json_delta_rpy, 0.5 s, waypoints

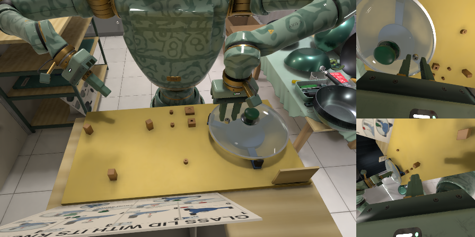R 405 -181 157, 21 68 -70, -20 -67 -71, 0. L 443 183 109, 0 0 -100, 14 -99 0, 25. Base. Camera 885 71 573, -67 -5 -74, -6 100 -2

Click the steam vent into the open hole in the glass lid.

{"right": {"position": {"x": 0.4, "y": 0.1, "z": -0.2}, "rotation": {"roll": -0.3, "pitch": 0.1, "yaw": -0.1}}, "left": {"position": {"x": -0.5, "y": 0.2, "z": -9.7}, "rotation": {"roll": 0.1, "pitch": -0.4, "yaw": -0.2}}, "base": {"forward": 0.1, "left": -0.1, "turn_left": 0.0}}
